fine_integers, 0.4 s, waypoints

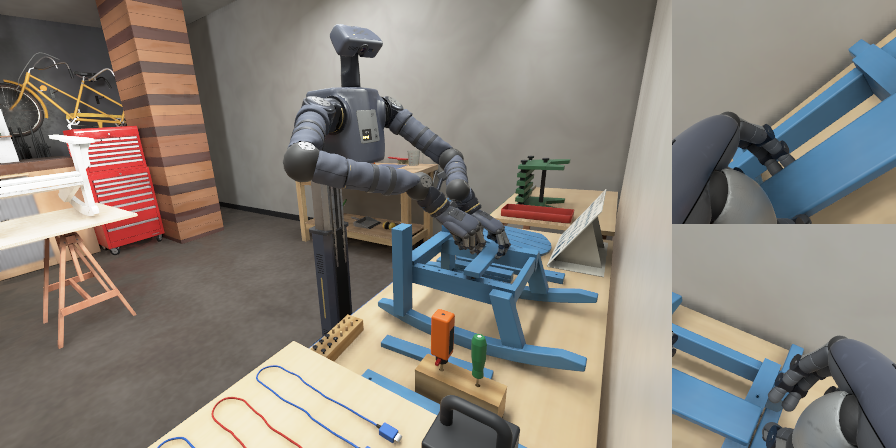R 547 -178 306, 1 34 -94, 100 -2 0, 16, tips 15 31 124, 24 62 125, 7 63 125, -10 40 66, -22 40 59. L 562 -11 229, 4 2 -100, -100 2 -4, 40, tips 15 -18 124, 23 -73 125, 7 -73 125, -10 -43 56, -22 -41 51. Base. Camera 817 -1048 664, -62 73 -30, 77 63 -7
54687,-17798,30556,-20524,-20145,-3604,1620,1509,3119,12441,2359,6208,12502,660,6269,12476,-964,3996,6567,-2163,3958,5900,56205,-1071,22890,-21677,22212,-230,4045,1508,-1783,12429,2317,-7320,12524,720,-7335,12511,-1030,-4291,5609,-2192,-4142,5075,0,0,0

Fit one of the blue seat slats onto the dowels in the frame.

54696,-17830,30629,-20526,-20147,-3607,1525,1580,3092,12452,2358,6213,12501,656,6183,12471,-965,3998,6577,-2135,3960,5840,56301,-1006,22668,-21704,22364,-340,2581,1459,-2585,12328,2309,-6812,12422,686,-6973,12424,-1065,-4244,5574,-2153,-4141,5069,0,0,-1
